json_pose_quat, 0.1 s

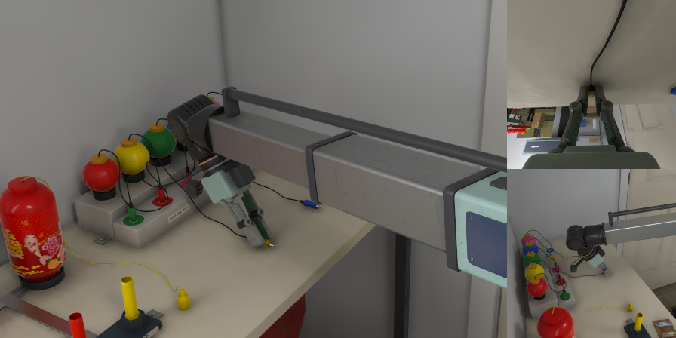R 797 -309 19, -53 -1 -85, 1 -100 0, 12. Camera 93 625 733, 54 -71 -45, -81 -58 -6
{"arm": {"position": [0.797, -0.309, 0.019], "rotation": [0.002, 0.961, 0.004, -0.275], "gripper": 0.012}}

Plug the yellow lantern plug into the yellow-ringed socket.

{"arm": {"position": [0.799, -0.311, 0.030], "rotation": [0.001, 0.963, 0.005, -0.271], "gripper": 0.000}}
